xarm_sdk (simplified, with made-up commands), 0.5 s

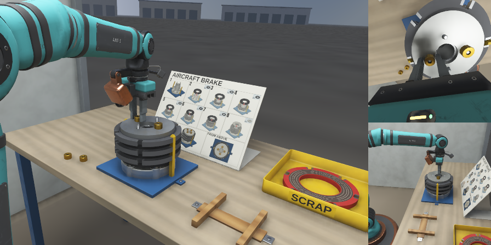R 665 -22 175, 0 0 -100, -44 -90 0, 31. Camera -147 -336 482, 92 18 -35, 21 -98 4
arm.set_servo_cartesian([664.6, -22.1, 174.8, -179.9, 0.1, -25.9])
arm.set_gripper_position(241)

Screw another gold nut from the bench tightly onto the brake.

arm.set_servo_cartesian([664.6, -22.0, 174.8, -180.1, 0.2, -45.5])
arm.set_gripper_position(2)
